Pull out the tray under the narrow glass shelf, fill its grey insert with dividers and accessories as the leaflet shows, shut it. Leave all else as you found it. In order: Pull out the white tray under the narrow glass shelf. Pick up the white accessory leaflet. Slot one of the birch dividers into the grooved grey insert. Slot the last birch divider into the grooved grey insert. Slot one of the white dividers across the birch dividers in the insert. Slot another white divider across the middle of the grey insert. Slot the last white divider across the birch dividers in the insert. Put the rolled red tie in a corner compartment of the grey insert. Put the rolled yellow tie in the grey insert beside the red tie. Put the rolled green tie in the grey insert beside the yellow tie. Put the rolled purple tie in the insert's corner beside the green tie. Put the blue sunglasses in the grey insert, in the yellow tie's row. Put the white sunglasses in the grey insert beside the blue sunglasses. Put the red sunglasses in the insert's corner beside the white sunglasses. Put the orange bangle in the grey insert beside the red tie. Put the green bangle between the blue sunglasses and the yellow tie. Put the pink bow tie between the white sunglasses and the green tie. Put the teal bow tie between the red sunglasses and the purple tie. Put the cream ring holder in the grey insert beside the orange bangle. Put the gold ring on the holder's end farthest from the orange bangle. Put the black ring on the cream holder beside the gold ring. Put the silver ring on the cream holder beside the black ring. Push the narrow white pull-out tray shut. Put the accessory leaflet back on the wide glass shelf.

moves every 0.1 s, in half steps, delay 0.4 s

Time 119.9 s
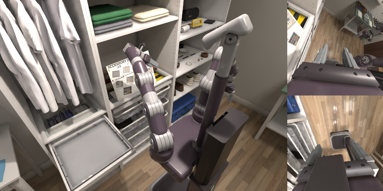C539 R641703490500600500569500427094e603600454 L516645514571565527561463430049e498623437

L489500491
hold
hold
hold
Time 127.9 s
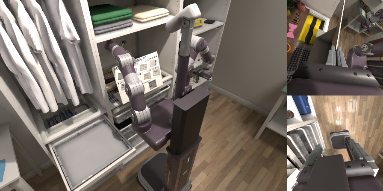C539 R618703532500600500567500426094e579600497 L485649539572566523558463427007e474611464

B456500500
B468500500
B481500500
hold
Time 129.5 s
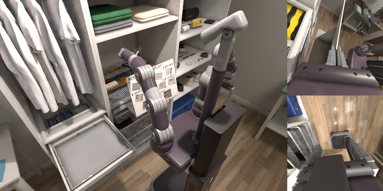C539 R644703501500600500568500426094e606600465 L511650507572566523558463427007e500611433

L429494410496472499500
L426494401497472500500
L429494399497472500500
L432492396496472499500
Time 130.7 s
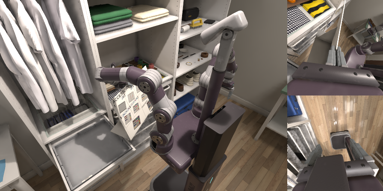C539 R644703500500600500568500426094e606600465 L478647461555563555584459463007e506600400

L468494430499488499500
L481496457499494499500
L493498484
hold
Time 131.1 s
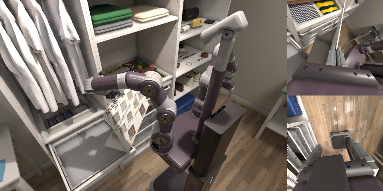C539 R644703500500600500568500426094e606600465 L467645440546564562588459477007e507599395

hold
hold
hold
L499498501
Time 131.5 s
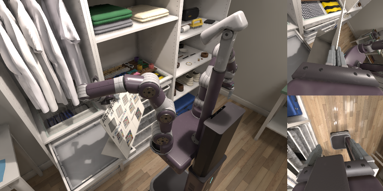C539 R644703500500600500568500426094e606600465 L462645431542564564589458483007e505600393

L500498503
hold
hold
hold
R500494500 L500494500
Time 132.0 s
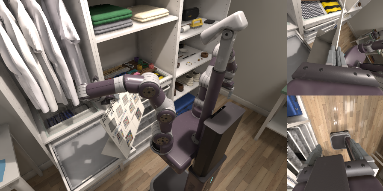C539 R644703500500600500568500426094e606600465 L462645431543564564589458483007e505600393

R500482500e500484500 L500482500e501482499
R500466500e501466501 L499466499e501464499
R500454500e500454500 L500452497e501454499
R501448499e496454496 L501444499e501456499
R501450499e497456497 L500448500e501458499
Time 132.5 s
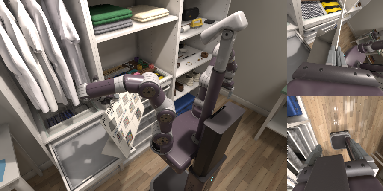C539 R644702500500600500568500426094e605600465 L462644431543564564589458483007e505600393

R500454500e499458499 L500454500e500458500
R500456500e500458500 L500456500e501458499
R500462500e503458503 L500462500e500458500
R500476500e507466507 L500474500e500464500
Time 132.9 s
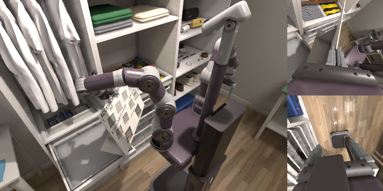C539 R644692500500600500568500426094e605589465 L462634431542564564589458483007e505589393

R500492500
hold
L500498500501500499500
hold
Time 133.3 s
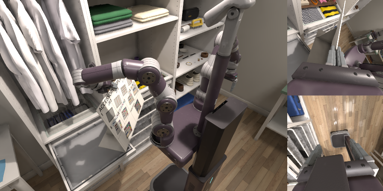C539 R644684500500600500568500426094e605582465 L462626431542564564589458483007e505582393

hold
B500500501
B500500505
B500499512
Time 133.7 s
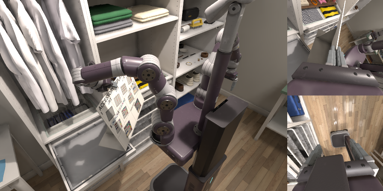C539 R644683500500600500568500426094e606580465 L462625431543564564589458483007e505580393

B500499519
B500498526
B499498533
B499498539
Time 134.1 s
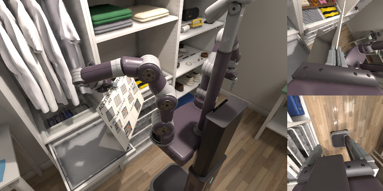C539 R643683501500600500568500427094e605580466 L462625430542564565589458483007e505580392

B500497545
L500498497 B500496550
B499496556
B499497561
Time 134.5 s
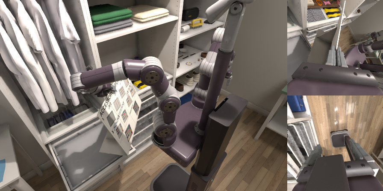C539 R636683508500600500574500433094e602580469 L462625422536564568590458491007e507580388

B500496566
B500495571
B499495574
B499496577
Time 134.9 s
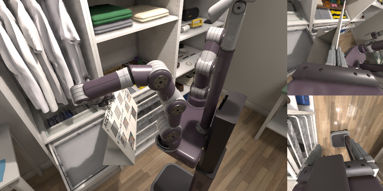C539 R621683518500600500584500446094e594580474 L463625406525564573591458505007e513580380

B500495580
B500495582
B499495584
B499495585
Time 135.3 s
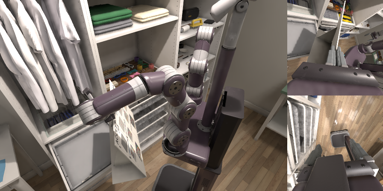C539 R599683529500600500594500465094e582580480 L468625385509564577587458525007e522580371

B499494585
B499494585
B499494585
B500495584
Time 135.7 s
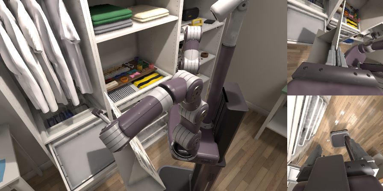C539 R567683534500600500600500492094e563580483 L481625360487564576577458548007e538580361

B500495582
B500495580
B499495577
B499495574
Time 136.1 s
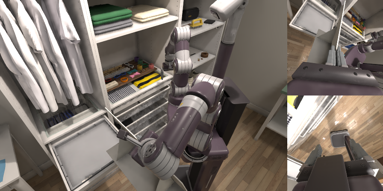C539 R541683533500600500599500515094e551580482 L497625344470564571564458564007e550580358

B499496570
B500496566
B500496561
B499496556
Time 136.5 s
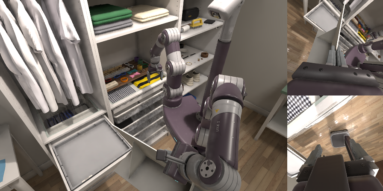C539 R512683523500600500592500540094e533580476 L519625329453563561546458579007e569580357

B499497550
B500497544
B500498538
B500498533
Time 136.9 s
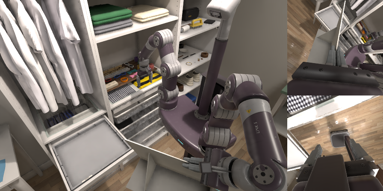C539 R494683512500600500583500556094e523580469 L536625323442564551530458586007e580580359

B500498526
B500499519
B499500512
hold
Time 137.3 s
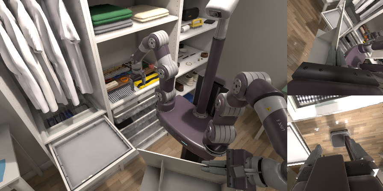C539 R484683505500600500576500565094e519580465 L547625321437564545521458588007e586580361

hold
hold
hold
E499500
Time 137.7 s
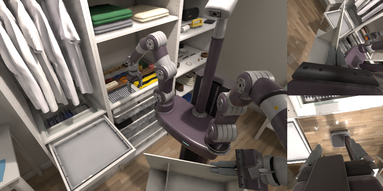C539 R480683500500600500573500569094e516580463 L552625320435564542516458589007e590580363

E486502
E460505
E426508
E394511
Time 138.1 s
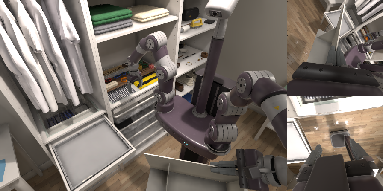C539 R480683500500600500573500569094e516580463 L552625320435564542516458589007e590580363

E370514
E357516
E357516
E370514
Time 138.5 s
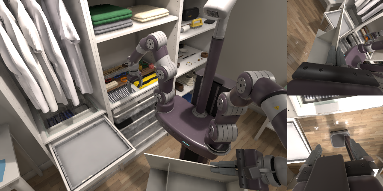C539 R480683500500600500573500569094e516580463 L552625320435564542516458589007e590580363

E396511
E431507
hold
hold
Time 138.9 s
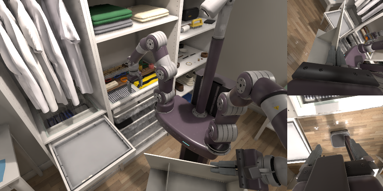C539 R480683500500600500573500569094e516580463 L552625320435564542516458589007e590580363

hold
hold
hold
hold
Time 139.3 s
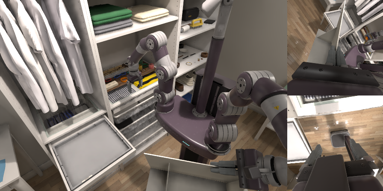C539 R480683500500600500573500569094e516580463 L552625320435564542516458589007e590580363

R501498504501504502460
R499496523501528510460
R496492545501552518460
R498490557502564522463
R499488561504566522500
R499488559504566522500
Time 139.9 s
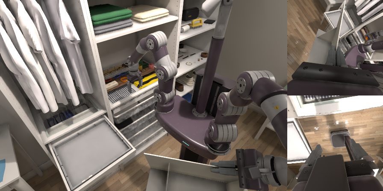C539 R480683501500600500573500568088e516580463 L552625320435564542516458589007e590580363

R499488559504566522500
R499488561504566522500
R499488561505566524500
R499488561505566524500
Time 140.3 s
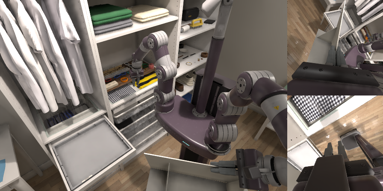C539 R480681512486599505594512531020e518580465 L552625320435564542516458589007e590580363

R501488560504566522500
R502488562502566522500
R502488562503566524500
R500488558496562530500
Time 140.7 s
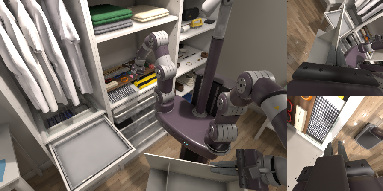C539 R480679525475595517594528483020e519581467 L552625320435564542516458589007e590580363

R498488557488556539500
R498486557486552544500
R497486559486552546500
R497486559486552546500
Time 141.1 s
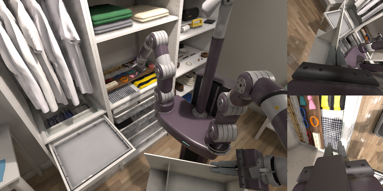C539 R480676538471590532570543443020e519581470 L552625320435564542516458589007e590580363

R496484557486552544500
R498484557486552544500
R500484558486552544500
R499482561486554546500
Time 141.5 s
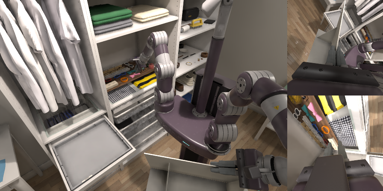C539 R480674551458583537526550418020e520584476 L552625320435564542516458589007e590580363

R499484561486554546500
R501484560486552544500
R502486556487548541500
R501490533493530525500
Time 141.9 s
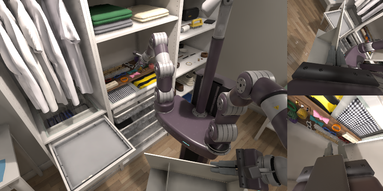C539 R480671563449572547477541412020e521588482 L552625320435564542516458589007e590580363

R501494510498512509500
hold
hold
hold
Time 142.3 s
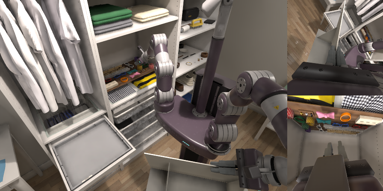C539 R481668576448561559436517425020e521591488 L552625320435564542516458589007e590580363

hold
hold
hold
R497498497
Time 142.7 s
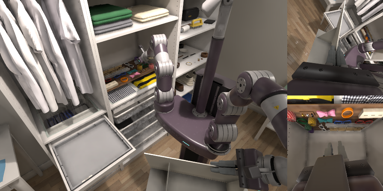C539 R481668578448560561431514429020e521592488 L552625320435564542516458589007e590580363

hold
R499498498
hold
hold
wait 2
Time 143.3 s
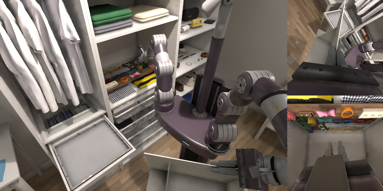C539 R480668577448560561431514429020e521592488 L552625320435564542516458589007e590580363

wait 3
R483522478497480484500
R467544458495460470500
R461552451494452464500
R463554451493450462500
R463552452493450462500
R465552452493452462500
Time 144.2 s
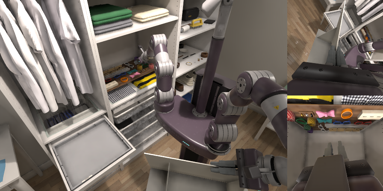C539 R479669576448563558436516425020e520592488 L552625320435564542516458589007e590580363

R467552451493452460500
R469550451493450460500
R469550453493450462500
R469548453493452462500
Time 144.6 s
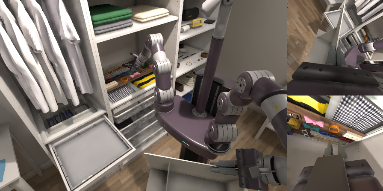C539 R471681566450579536473525407020e515592493 L552625320435564542516458589007e590580363

R470548455493452462500
R472548454493452462500
R472546456493452462500
R474542460494454466500
